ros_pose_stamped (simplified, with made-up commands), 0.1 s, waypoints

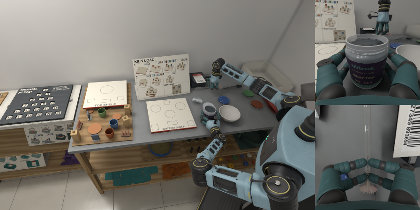R 531 -503 39, 0 1 -100, 65 -76 0, 0, tips 19 -8 107, 19 9 107, -19 9 107, -19 -8 107. L 435 -224 52, 59 -80 -9, -80 -59 0, 77, tips 19 45 131, 19 -48 131, -19 -48 131, -19 45 131. Base. Camera 302 613 918, 38 -58 -72, -83 -56 2
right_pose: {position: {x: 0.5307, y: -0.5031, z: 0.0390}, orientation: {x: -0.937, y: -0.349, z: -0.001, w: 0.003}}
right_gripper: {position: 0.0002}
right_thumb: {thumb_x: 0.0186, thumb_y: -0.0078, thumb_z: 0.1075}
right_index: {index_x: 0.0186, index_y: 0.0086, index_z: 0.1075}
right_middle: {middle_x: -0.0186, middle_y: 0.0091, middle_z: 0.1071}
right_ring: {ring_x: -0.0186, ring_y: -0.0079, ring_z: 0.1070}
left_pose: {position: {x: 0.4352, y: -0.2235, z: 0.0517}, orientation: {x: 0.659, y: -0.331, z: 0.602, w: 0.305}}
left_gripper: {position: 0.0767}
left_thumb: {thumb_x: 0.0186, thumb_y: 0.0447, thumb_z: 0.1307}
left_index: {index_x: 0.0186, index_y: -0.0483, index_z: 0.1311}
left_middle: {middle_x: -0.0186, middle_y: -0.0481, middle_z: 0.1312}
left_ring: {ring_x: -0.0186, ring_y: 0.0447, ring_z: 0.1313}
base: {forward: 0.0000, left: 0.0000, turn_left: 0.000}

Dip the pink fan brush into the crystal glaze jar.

right_pose: {position: {x: 0.5265, y: -0.4926, z: 0.0723}, orientation: {x: -0.937, y: -0.349, z: 0.000, w: 0.003}}
right_gripper: {position: 0.0000}
right_thumb: {thumb_x: 0.0186, thumb_y: -0.0003, thumb_z: 0.1019}
right_index: {index_x: 0.0186, index_y: -0.0044, index_z: 0.0965}
right_middle: {middle_x: -0.0186, middle_y: -0.0028, middle_z: 0.0971}
right_ring: {ring_x: -0.0186, ring_y: 0.0041, ring_z: 0.0970}
left_pose: {position: {x: 0.4355, y: -0.2236, z: 0.0517}, orientation: {x: 0.656, y: -0.336, z: 0.601, w: 0.310}}
left_gripper: {position: 0.0627}
left_thumb: {thumb_x: 0.0186, thumb_y: 0.0188, thumb_z: 0.1279}
left_index: {index_x: 0.0186, index_y: -0.0053, index_z: 0.1230}
left_middle: {middle_x: -0.0186, middle_y: -0.0060, middle_z: 0.1232}
left_ring: {ring_x: -0.0186, ring_y: 0.0039, ring_z: 0.1224}
base: {forward: -0.0003, left: -0.0007, turn_left: 0.001}
